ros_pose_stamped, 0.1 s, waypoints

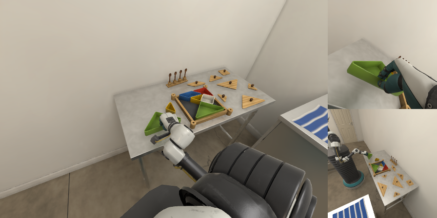R 376 -325 962, 34 -11 -93, 87 -34 36, 0, tips 14 39 124, 23 52 126, 7 54 125, -10 43 56, -22 42 51. Base. Head -40 46. Camera 52 -56 1530, 53 -44 -72, -64 -77 0
pose: {position: {x: 0.3762, y: -0.3249, z: 0.9618}, orientation: {x: 0.811, y: 0.555, z: 0.111, w: 0.144}}
gripper: {position: 0.0000}
thumb: {thumb_x: 0.0144, thumb_y: 0.0393, thumb_z: 0.1242}
index: {index_x: 0.0233, index_y: 0.0525, index_z: 0.1256}
middle: {middle_x: 0.0073, middle_y: 0.0544, middle_z: 0.1254}
ring: {ring_x: -0.0104, ring_y: 0.0427, ring_z: 0.0558}
little: {little_x: -0.0220, little_y: 0.0416, little_z: 0.0507}
base: {forward: 0.0000, left: 0.0000, turn_left: 0.000}
head: {pan: -0.698, tilt: 0.803}

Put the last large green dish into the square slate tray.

pose: {position: {x: 0.3920, y: -0.3810, z: 0.9692}, orientation: {x: 0.905, y: 0.399, z: 0.072, w: 0.131}}
gripper: {position: 0.0007}
thumb: {thumb_x: 0.0167, thumb_y: 0.0554, thumb_z: 0.1180}
index: {index_x: 0.0218, index_y: 0.0440, index_z: 0.1225}
middle: {middle_x: 0.0056, middle_y: 0.0470, middle_z: 0.1220}
ring: {ring_x: -0.0097, ring_y: 0.0422, ring_z: 0.0560}
little: {little_x: -0.0216, little_y: 0.0416, little_z: 0.0506}
base: {forward: 0.0001, left: -0.0004, turn_left: 0.000}
head: {pan: -0.687, tilt: 0.805}
